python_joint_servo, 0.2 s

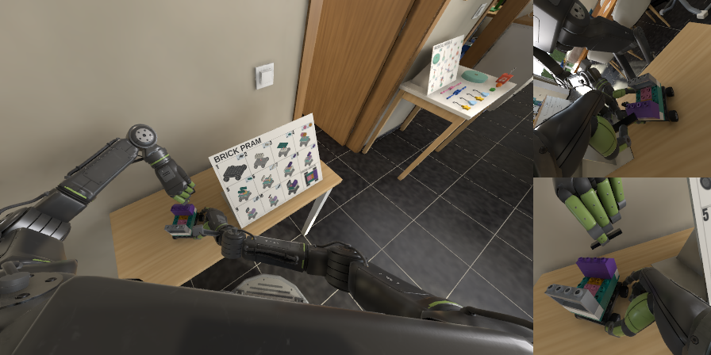R joints 29 -5 -87 80 -14 -43 115, 315 283 791, -9 73 -68, 99 12 0, 53, tips 17 1 124, 16 95 125, 6 43 73, -10 41 65, -21 39 58. L joints 34 57 -35 91 101 -103 -121, 374 316 893, 14 -16 -98, 78 62 1, 4, tips 17 -33 107, 18 -59 108, 7 -45 63, -10 -43 56, -22 -42 51. Torso joints 465. Base. Camera 95 11 1424, 59 6 -81, 11 -99 0
right.servo_j([0.506, -0.082, -1.522, 1.396, -0.250, -0.753, 2.010])
right.gripper.move(0.053)
right.move_thumb(0.017, 0.001, 0.124)
right.move_index(0.016, 0.095, 0.125)
right.move_middle(0.006, 0.043, 0.073)
right.move_ring(-0.010, 0.041, 0.065)
right.move_little(-0.021, 0.039, 0.058)
left.servo_j([0.588, 0.998, -0.615, 1.594, 1.758, -1.793, -2.112])
left.gripper.move(0.004)
left.move_thumb(0.017, -0.033, 0.107)
left.move_index(0.018, -0.059, 0.108)
left.move_middle(0.007, -0.045, 0.063)
left.move_ring(-0.010, -0.043, 0.056)
left.move_little(-0.022, -0.042, 0.051)
torso.move(0.465)
base.move(0.000, 0.000, 0.000)

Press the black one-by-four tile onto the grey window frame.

right.servo_j([0.505, -0.081, -1.522, 1.393, -0.251, -0.754, 2.010])
right.gripper.move(0.038)
right.move_thumb(0.015, 0.004, 0.124)
right.move_index(0.015, 0.092, 0.125)
right.move_middle(0.006, 0.044, 0.073)
right.move_ring(-0.010, 0.041, 0.064)
left.servo_j([0.630, 1.048, -0.716, 1.665, 1.773, -1.839, -2.174])
left.gripper.move(0.000)
left.move_thumb(0.017, -0.038, 0.104)
left.move_index(0.019, -0.053, 0.105)
left.move_ring(-0.011, -0.042, 0.056)
